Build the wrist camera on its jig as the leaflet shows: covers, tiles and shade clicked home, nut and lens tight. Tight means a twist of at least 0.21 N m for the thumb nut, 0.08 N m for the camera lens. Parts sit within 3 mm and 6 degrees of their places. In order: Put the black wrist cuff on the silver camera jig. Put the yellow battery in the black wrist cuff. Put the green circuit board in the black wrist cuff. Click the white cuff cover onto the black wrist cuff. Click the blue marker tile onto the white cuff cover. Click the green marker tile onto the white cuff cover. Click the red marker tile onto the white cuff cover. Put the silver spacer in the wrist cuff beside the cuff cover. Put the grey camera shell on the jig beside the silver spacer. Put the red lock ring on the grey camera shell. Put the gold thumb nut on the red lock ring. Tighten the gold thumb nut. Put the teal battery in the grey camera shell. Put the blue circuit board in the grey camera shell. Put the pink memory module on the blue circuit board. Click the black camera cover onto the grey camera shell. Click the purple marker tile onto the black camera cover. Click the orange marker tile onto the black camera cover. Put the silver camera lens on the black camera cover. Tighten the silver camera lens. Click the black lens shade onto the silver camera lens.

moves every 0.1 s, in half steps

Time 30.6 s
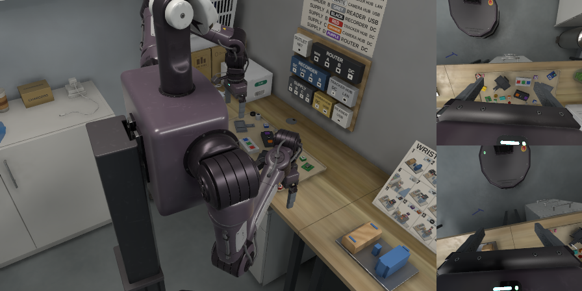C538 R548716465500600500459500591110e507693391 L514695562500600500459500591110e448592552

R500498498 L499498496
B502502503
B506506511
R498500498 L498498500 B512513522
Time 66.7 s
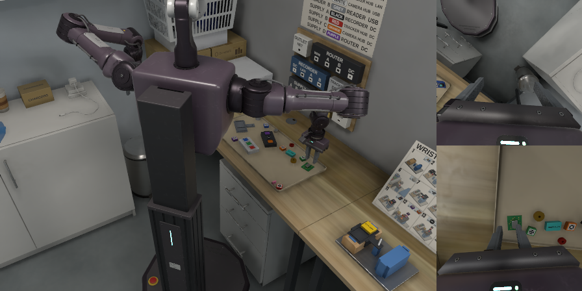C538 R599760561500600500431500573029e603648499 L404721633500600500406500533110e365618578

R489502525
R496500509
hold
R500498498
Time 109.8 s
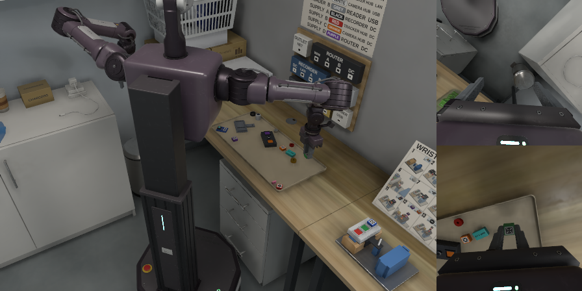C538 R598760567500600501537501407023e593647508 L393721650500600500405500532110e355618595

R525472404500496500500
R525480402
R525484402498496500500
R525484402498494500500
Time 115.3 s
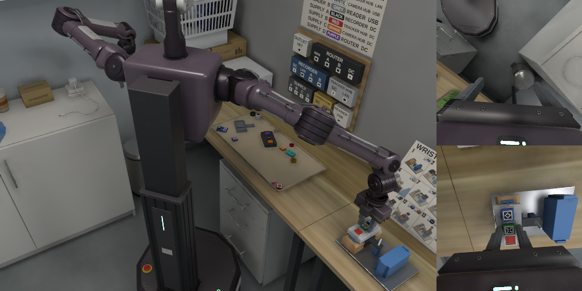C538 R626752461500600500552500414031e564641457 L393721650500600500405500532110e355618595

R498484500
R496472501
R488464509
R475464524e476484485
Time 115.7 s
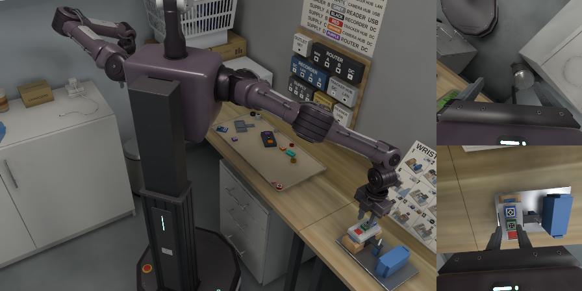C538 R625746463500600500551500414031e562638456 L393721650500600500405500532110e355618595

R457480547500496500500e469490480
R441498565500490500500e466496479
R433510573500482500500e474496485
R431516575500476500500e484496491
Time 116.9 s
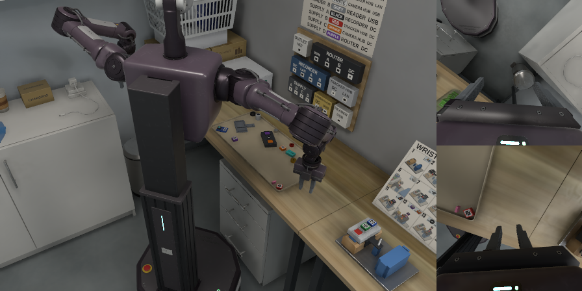C538 R582755511501600500587499450031e560640455 L393721650500600500405500532110e355618595

R433520575502474500500e554518539
R433518573500474502500e558524548
R438514570500480502500e565518561
R446514560500486500500e568508573
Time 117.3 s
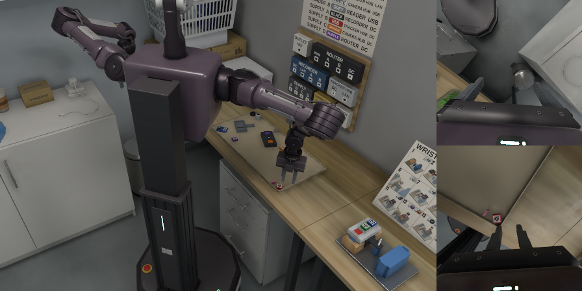C538 R568759527500600500594500466031e573644466 L393721650500600500405500532110e355618595

R459512544500492500500e559500571
R470508529e540498557
R485502514e519500529
R495500503e506502509
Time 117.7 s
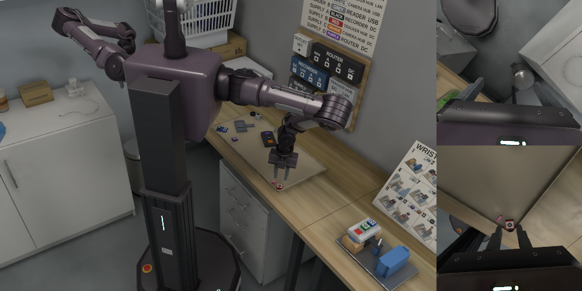C538 R563760533500600500595500468031e582644477 L393721650500600500405500532110e355618595

Re502502502
hold
hold
hold
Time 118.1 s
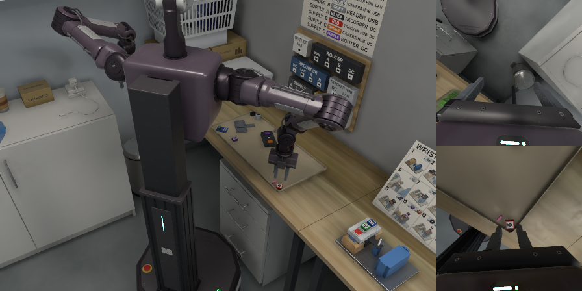C538 R562760533500600500595500468031e582644477 L393721650500600500405500532110e355617595

hold
R502500498
hold
hold
hold
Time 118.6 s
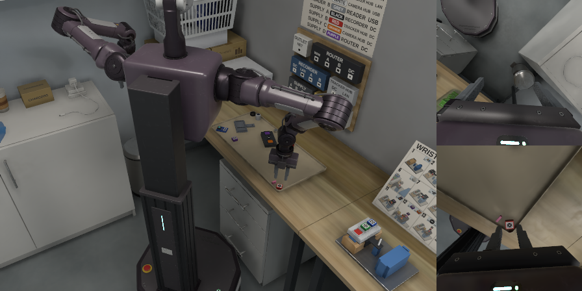C538 R563761533500600500595500468031e582644477 L393721650500600500405500532110e355617595

R499516494500500500469e510498518
R498532490e517498531
R497536488e518500533
R498532490e515502531
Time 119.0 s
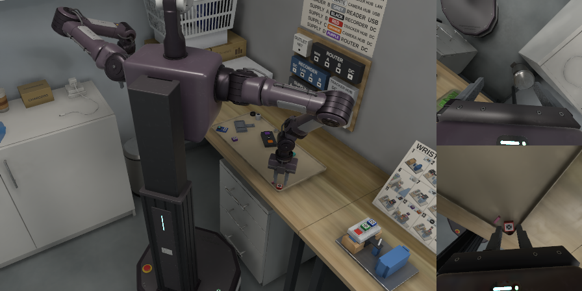C538 R562767531500600500595500468027e585643482 L393721650500600500405500532110e355618595

R497522495
R499512496
R500506498
R500504500
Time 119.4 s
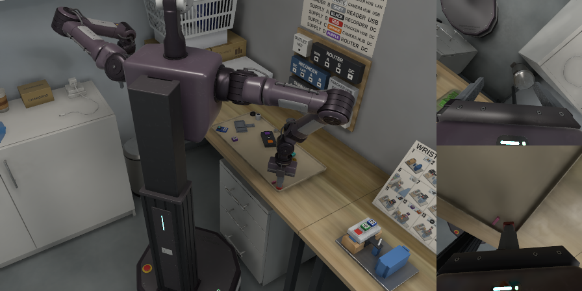C538 R562770531500600500595500468000e586644485 L393721650500600500405500532110e355618595

R501502504
R504502509
R505502513
R507502513
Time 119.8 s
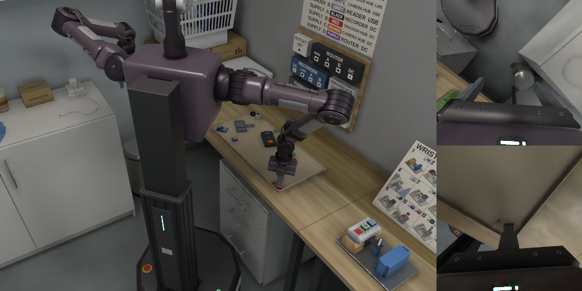C538 R563770533500600500595500468000e587645486 L393721650500600500405500532110e355618595

R505502511
R505502511
R505502513
R505500513
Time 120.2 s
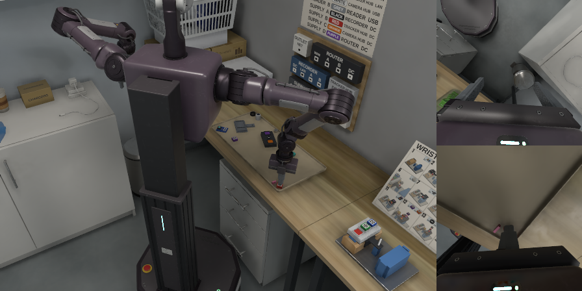C538 R564770535500600500595500468000e588646488 L393721650500600500405500532110e355618595

R503494505
R500486500502500500536
R500476498
R499470496
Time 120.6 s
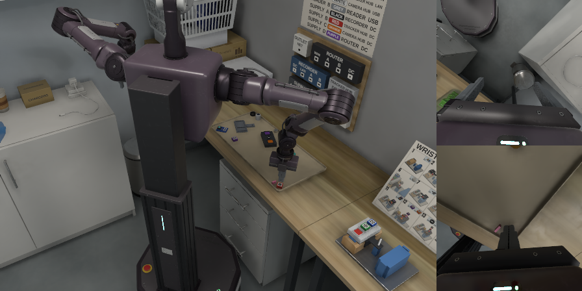C538 R564766536500600501595500468007e587645486 L393721650500600500405500532110e355618595

R499470496
R500474498
R500484500
hold
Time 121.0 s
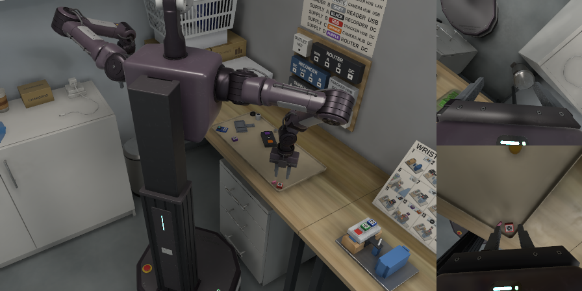C538 R564762536500600501595500468036e585643483 L393721650500600500405500532110e355618595

hold
hold
R496514491500500500464
R494528483
R494530483
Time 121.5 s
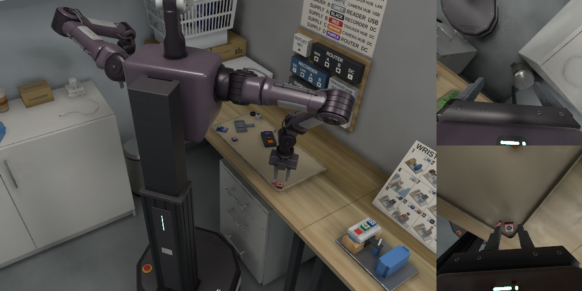C538 R564765535500600500595500468036e586643484 L393721650500600500405500532110e355618595

R493526485
R496518491
R497510495
R500506498
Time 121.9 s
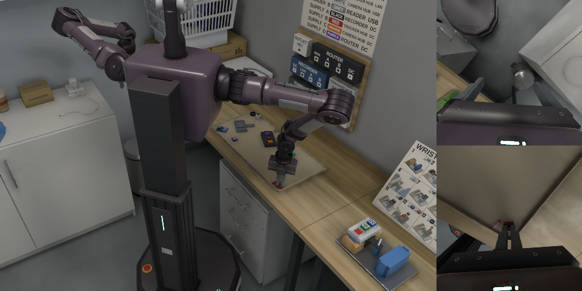C538 R563769533500600500595500468006e587644486 L393721650500600500405500532110e355618595

R500506500
R503502503
R504500509
R505502513
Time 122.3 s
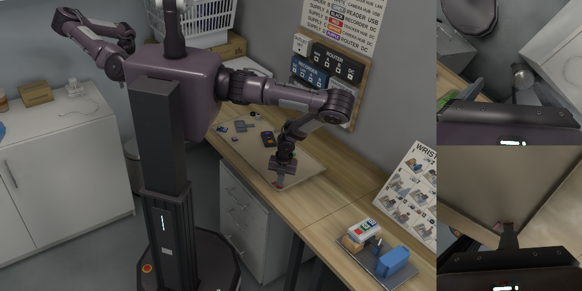C538 R563770534500600500595500468000e587645487 L393721650500600500405500532110e355618595

R503502512
R505500513500500500500
R505500511
R503494505
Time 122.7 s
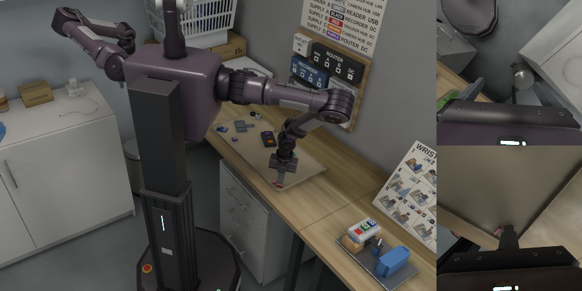C538 R564770536500600500595500468000e588646489 L393721650500600500405500532110e355618595

R500486502502500500536
R499476496
R499470496
R500470498
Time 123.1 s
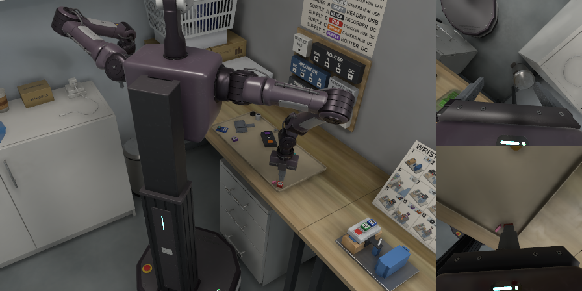C538 R564765537500600501595500468006e587644486 L393721650500600500405500532110e355618595

R500474498
R500484498
hold
hold
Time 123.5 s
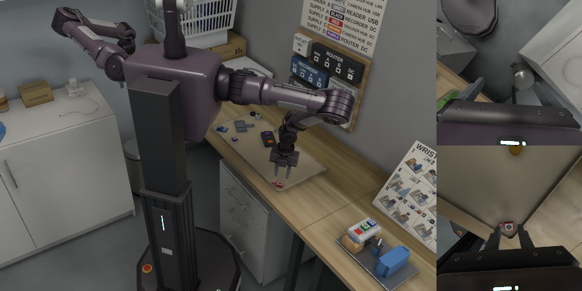C538 R564762537500600501595500468036e585643483 L393721650500600500405500532110e355618595

hold
R499498496500516500492
R497498497500532500500e499506494
R497498497500538500500
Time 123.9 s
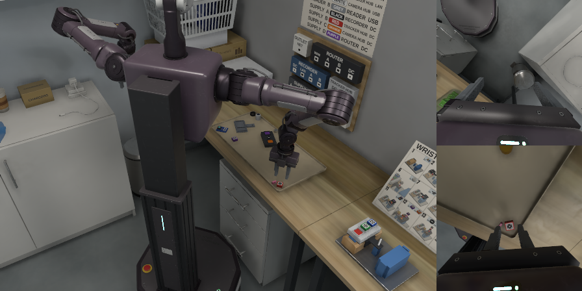C538 R564762537500600501589500454036e585643483 L393721650500600500405500532110e355618595

R499498496500538500500
R499498494500538500500
R499498496500538500500
R500498498500536500500
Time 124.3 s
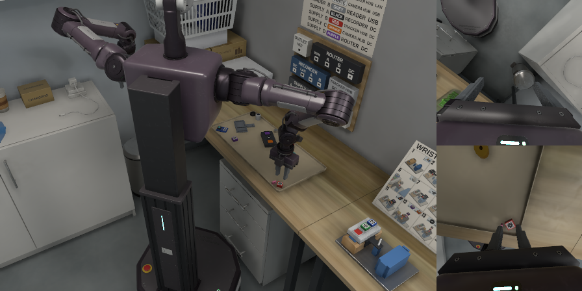C538 R564761536500600500572500430028e585643482 L393721650500600500405500532110e355618595

R500500498500536500500
R499500496500538500500
R499498496500538500500
R499498496500538500500
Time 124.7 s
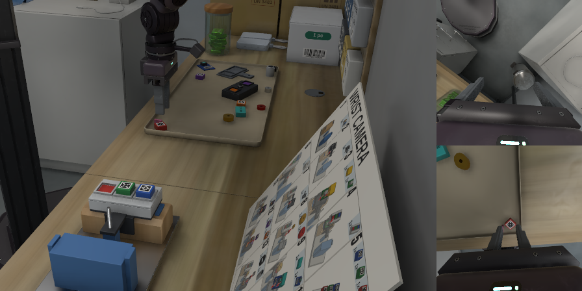C528 R467611503500600500477500403028e446493450 L417571703500600500452500588110e352468688

R496498499500538500500
R497498501500536500500
R498498499500536500500e494506498
R497498498500538500500
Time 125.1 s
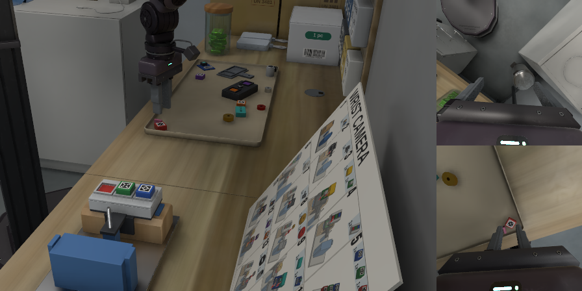C528 R467611503500600500451500413028e445493449 L417571703500600500452500588110e352468688

R497498498500538500500
R494498498500536500500
R496500499500536500500
R497500498500538500500
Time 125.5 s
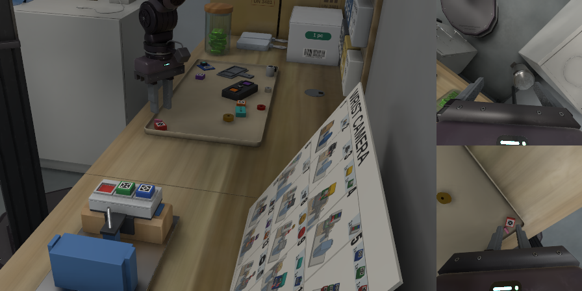C528 R466611503500600500428500430028e445493449 L417571703500600500452500588110e352468688

R497498498500538500500
R494498498500538500500
R494498498500534500500
R497498498500522500500
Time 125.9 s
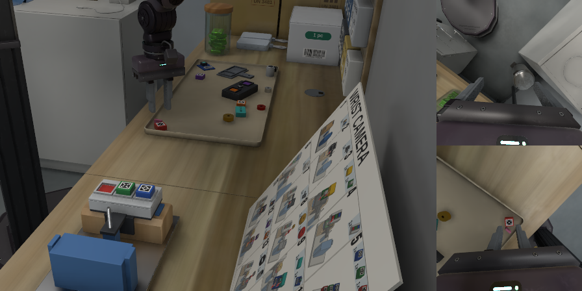C528 R465610503500600500412500452028e444493449 L417571703500600500452500588110e352468688

hold
hold
R498518499
R498534499
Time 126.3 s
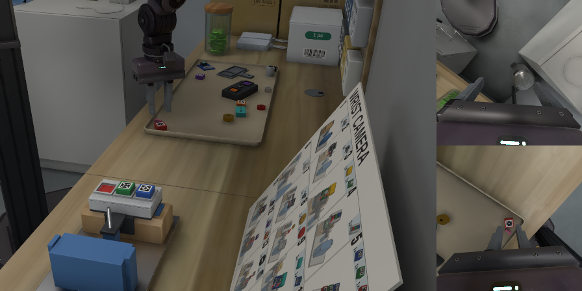C528 R465613503500600499412500453028e445493449 L417571703500600500452500588110e352468688

R498540499
R500540500
R498532499
R498520499
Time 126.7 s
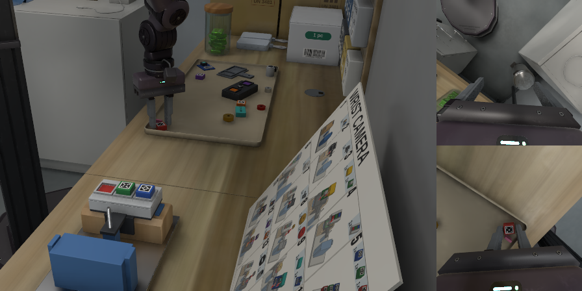C528 R465621503500600499412500453028e452496452 L418571703500600500452500588110e352468688

R498508499
R498502499
hold
R498500499503500499472
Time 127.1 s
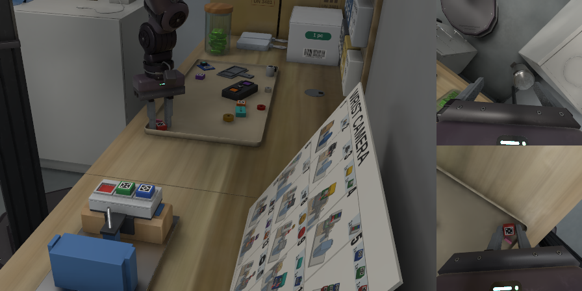C528 R465621503500600500412500453028e453496453 L417571703500600500452500588110e352468688

hold
R498498499500500500500
hold
hold
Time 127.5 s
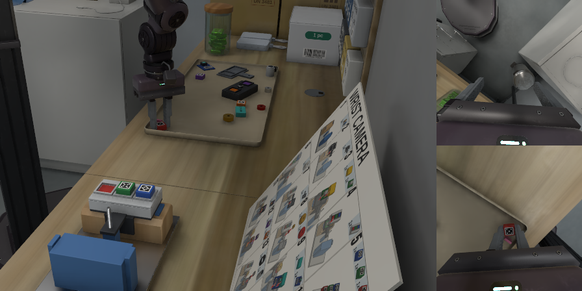C528 R465621503500600500412500453023e453496452 L417571703500600500452500588110e352468688

hold
R497478493
R497454483
R493442461500498500500
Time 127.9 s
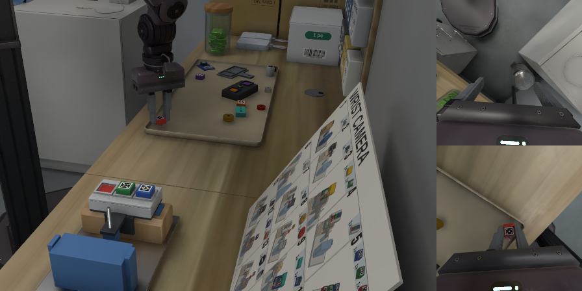C528 R465615500500600500412500453023e447493450 L418571703500600500452500588110e352468688

R490444437500494500500
R489456417500484500500
R488468404500476500500
R489476400500470500500
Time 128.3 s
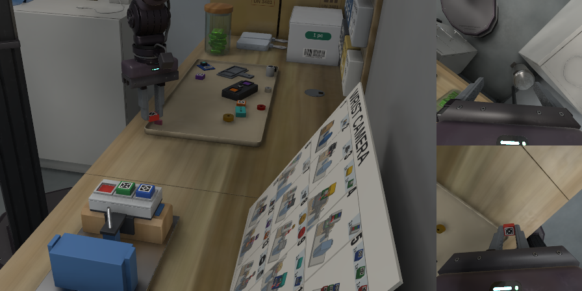C528 R463606482500600500419500441023e427483446 L417571703500600500452500588110e352468688

R489480400500468500500
R489482400500468500500
R487482399498468499500
R489480400498468499500e472470509
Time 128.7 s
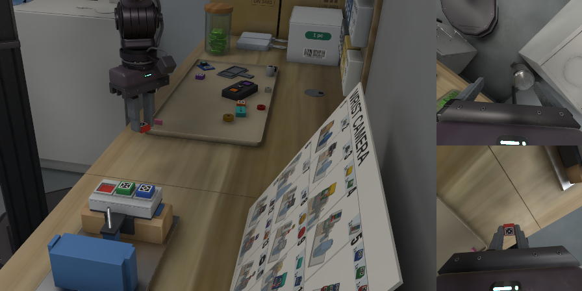C528 R461602460500600500436500423023e417474448 L417571703500600500452500588110e353468688

R486480400500468500500e477476508
R486480400500468500500
R488480402500468500500
R489480400500468500500
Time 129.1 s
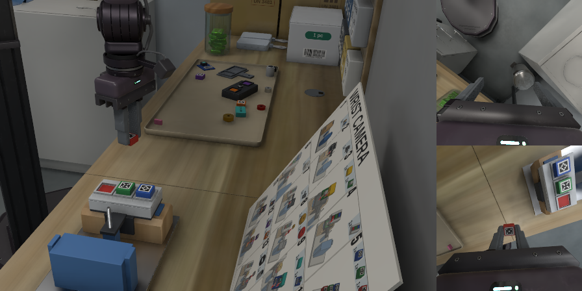C528 R459598438500600500456500410023e414469450 L417571703500600500452500588110e353467688

R489480400498468499500
R486482400498470499500e512496501
R485486402500472500500e517504497
R488498412500480500500
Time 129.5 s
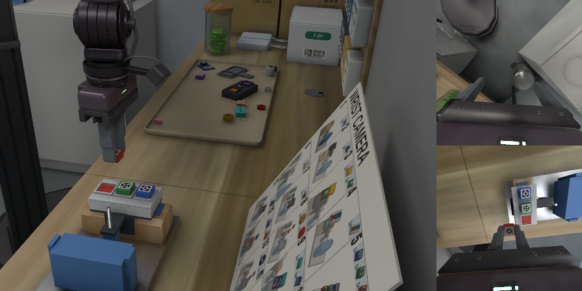C528 R456594416500600500477500403023e417468450 L417570703500600500452500588110e353467688

R491510425498490499500
R494522452
R496526478
R497516493
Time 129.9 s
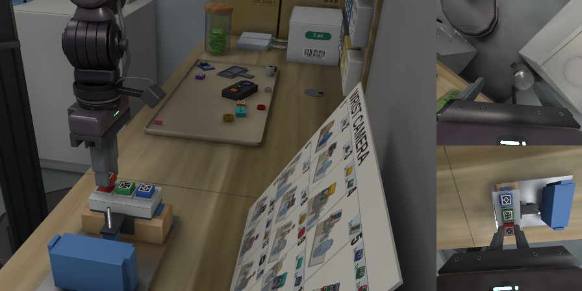C528 R456599407500600500480500402023e422472448 L418570703500600500452500588110e353467688

hold
R497498501500500500500
hold
hold
R496502502
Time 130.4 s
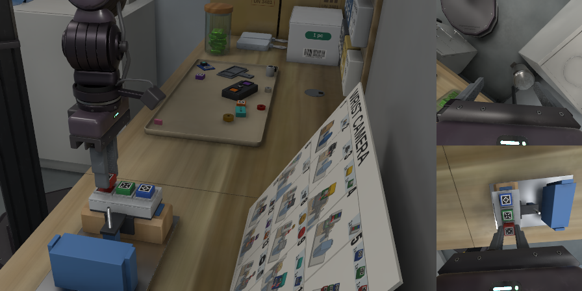C528 R456599407500600500480500402023e423473448 L417571703500600500452500588110e353467688

R496506502
R496506502
R497506501
R497504501
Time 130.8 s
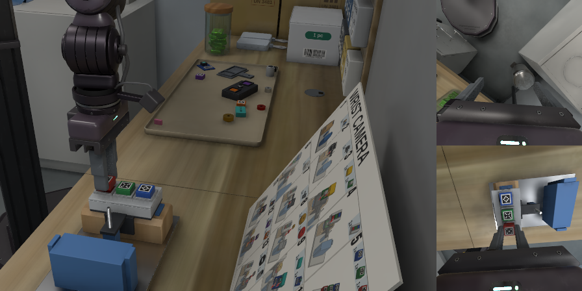C528 R455601408500600500479500402023e423474448 L417570703500600500452500588110e353467688

R498504499
R497504501
R499504502
R497506501
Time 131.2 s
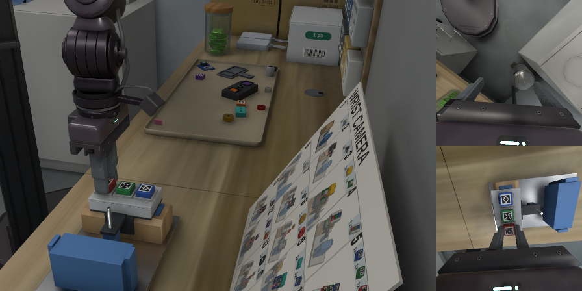C528 R455602408500600500480500402023e423475448 L417570703500600500452500588110e353467688

R497506501
R497506501
R499508502
hold
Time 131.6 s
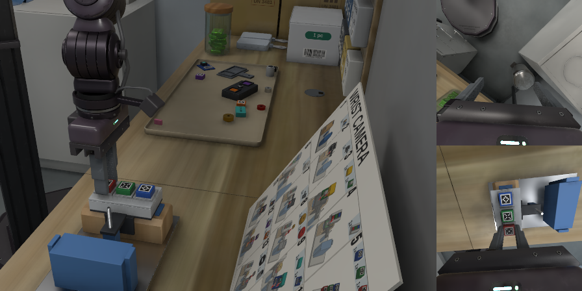C528 R455602408500600500479500402023e424475448 L417571703500600500452500588110e353467688

hold
R499504502
R499500502
R497498501
R497496501
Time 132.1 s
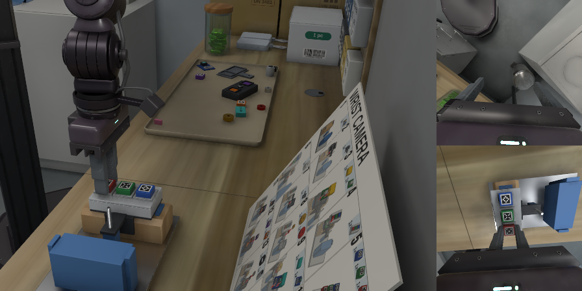C528 R455602408500600500479500402023e423475448 L418570703500600500452500588110e353467688

hold
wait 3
R499500502500500500515
R499500502500500500508
hold
